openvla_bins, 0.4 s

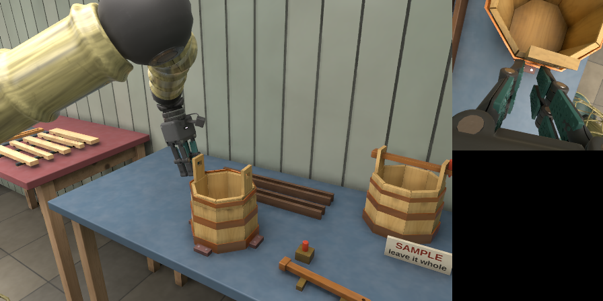R -102 51 940, 26 94 21, -54 33 -78, 21. Camera 563, -3 -93 -37

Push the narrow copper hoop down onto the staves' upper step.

128 136 131 128 128 128 48
